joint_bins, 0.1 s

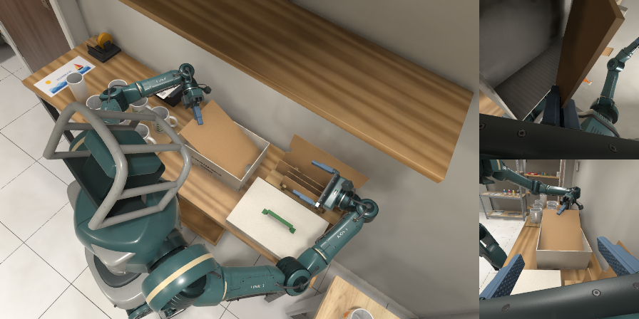R joints 66 29 -36 49 -53 103 -97, 549 -167 271, -26 94 -21, 90 32 30, 110. L joints 41 57 -36 76 -51 101 11, 425 290 152, -25 -87 -43, 9 -46 88, 2. Torso joints 383. Base. Camera 21 -345 1149, 38 35 -86, 80 -59 11

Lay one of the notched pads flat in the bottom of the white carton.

128 128 128 128 128 128 128 255 126 127 128 127 129 126 130 1 128 128 128 128
